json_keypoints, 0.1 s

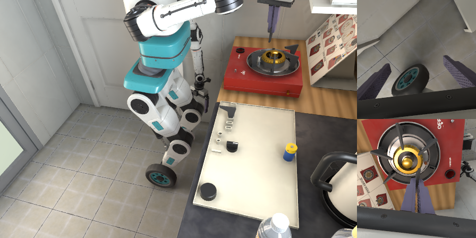R 495 78 1013, 5 19 -98, -96 30 1, 5. L 100 319 288, -3 -6 -100, 88 -48 1, 128. Base. Camera 463 -1016 1512, -27 67 -69, 95 30 -8
{"right": {"points": [489.3, 54.7, 1130.2, 507.1, 73.8, 1012.4, 482.8, 81.4, 1012.7]}, "left": {"points": [103.1, 325.7, 407.7, 165.2, 283.4, 288.4, 35.0, 353.8, 287.6]}, "base": [0.0, 0.0, 0.000]}

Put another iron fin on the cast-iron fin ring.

{"right": {"points": [510.9, 95.8, 1117.0, 522.7, 119.4, 999.5, 502.7, 121.3, 999.6]}, "left": {"points": [103.1, 325.7, 407.8, 165.3, 283.4, 288.5, 35.0, 353.7, 287.5]}, "base": [-0.1, 0.0, 0.000]}
